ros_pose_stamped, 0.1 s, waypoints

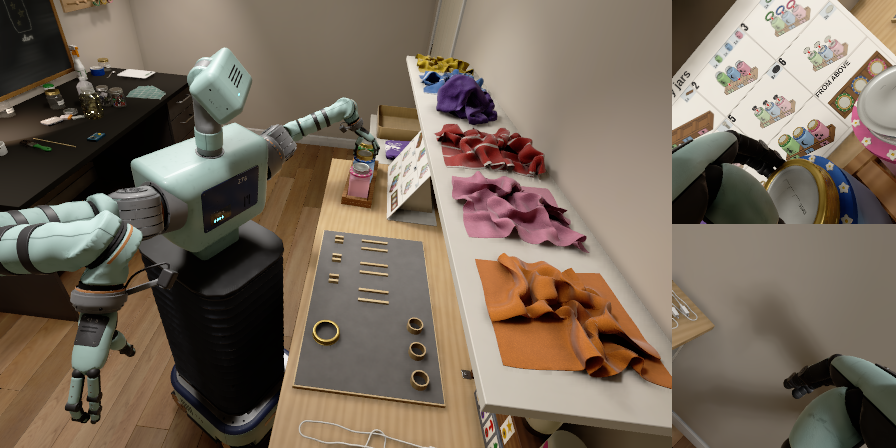R 358 -459 322, 0 0 -100, 50 -87 0, 81, tips 13 -10 103, 18 89 104, 3 90 105. L 80 716 148, 0 0 -100, -88 -48 0, 69, tips 13 2 105, 18 -79 105, 3 -80 105. Base. Camera 759 -533 852, -42 67 -61, 81 58 7
right_pose: {position: {x: 0.3579, y: -0.4594, z: 0.3215}, orientation: {x: -0.966, y: -0.259, z: 0.000, w: 0.000}}
right_gripper: {position: 0.0806}
right_thumb: {thumb_x: 0.0126, thumb_y: -0.0103, thumb_z: 0.1033}
right_index: {index_x: 0.0178, index_y: 0.0890, index_z: 0.1043}
right_middle: {middle_x: 0.0034, middle_y: 0.0896, middle_z: 0.1053}
left_pose: {position: {x: 0.0801, y: 0.7159, z: 0.1478}, orientation: {x: 0.860, y: -0.509, z: -0.001, w: 0.002}}
left_gripper: {position: 0.0688}
left_thumb: {thumb_x: 0.0131, thumb_y: 0.0019, thumb_z: 0.1048}
left_index: {index_x: 0.0178, index_y: -0.0795, index_z: 0.1053}
left_middle: {middle_x: 0.0032, middle_y: -0.0796, middle_z: 0.1055}
base: {forward: 0.0000, left: 0.0000, turn_left: 0.000}

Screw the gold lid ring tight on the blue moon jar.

right_pose: {position: {x: 0.3574, y: -0.4600, z: 0.3215}, orientation: {x: -0.965, y: -0.264, z: 0.000, w: 0.001}}
left_pose: {position: {x: 0.0798, y: 0.7157, z: 0.1480}, orientation: {x: 0.857, y: -0.515, z: 0.000, w: 0.002}}
left_gripper: {position: 0.0527}
left_thumb: {thumb_x: 0.0132, thumb_y: -0.0165, thumb_z: 0.1054}
left_index: {index_x: 0.0174, index_y: -0.0674, index_z: 0.1060}
left_middle: {middle_x: 0.0031, middle_y: -0.0738, middle_z: 0.1052}
base: {forward: 0.0000, left: 0.0001, turn_left: 0.000}
